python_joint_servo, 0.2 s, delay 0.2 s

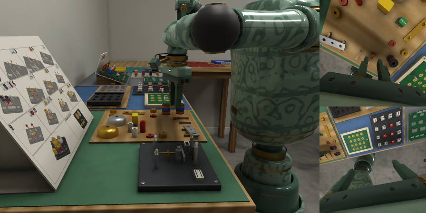R joints 131 58 -79 123 -110 144 -164, 332 -245 302, 0 0 -100, 0 -100 0, 110. L joints 98 34 -93 122 -126 106 75, 389 103 56, 0 0 -100, 35 -94 0, 26. Torso joints 295. Base. Camera 488 893 266, -6 -96 -27, -100 6 1
right.servo_j([2.283, 1.008, -1.371, 2.139, -1.922, 2.519, -2.854])
right.gripper.move(0.110)
left.servo_j([1.710, 0.585, -1.623, 2.130, -2.205, 1.848, 1.317])
left.gripper.move(0.026)
torso.move(0.295)
base.move(0.000, 0.000, 0.000)

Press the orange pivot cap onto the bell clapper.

left.servo_j([1.664, 0.582, -1.653, 2.119, -2.249, 1.810, 1.331])
